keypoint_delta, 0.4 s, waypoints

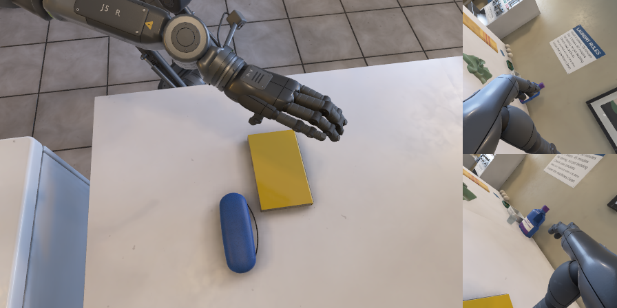R 111 453 255, 46 82 -33, 74 -56 -36, 96, tips 15 -36 106, 21 130 107, 4 131 108, -13 131 105, -30 124 85. L 224 223 605, -11 -16 -98, -99 -5 12, 96, tips 15 12 123, 21 -106 124, 4 -106 125, -13 -107 122, -28 -104 102. Camera 639, 0 91 41, 100 0 0

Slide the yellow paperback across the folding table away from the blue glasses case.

R534561521422479440472543515t499500500i500500501m500499500r500500500l499501498 L500500500500500500500500500
